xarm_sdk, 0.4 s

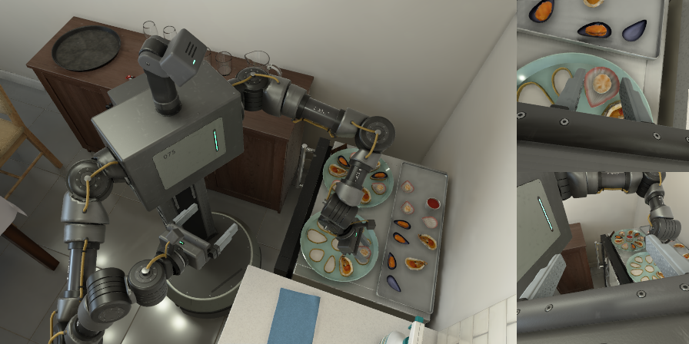R 350 -80 420, -28 93 -24, 93 33 17, 110. L 583 320 40, 55 32 -77, 51 -86 0, 47. Base. Camera 731 -246 1256, -42 34 -84, 62 78 0
right.set_servo_cartesian([350.0, -80.0, 419.9, 143.9, -73.0, 144.3])
right.set_gripper_position(850)
left.set_servo_cartesian([583.1, 319.9, 39.9, 179.8, -39.2, 30.7])
left.set_gripper_position(362)
base.move(0.0, 0.0, 0.0)

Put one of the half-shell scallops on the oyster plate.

right.set_servo_cartesian([349.9, -79.3, 420.3, 143.9, -72.9, 144.3])
left.set_servo_cartesian([581.0, 319.5, 37.7, 180.4, -38.8, 31.1])
left.set_gripper_position(333)
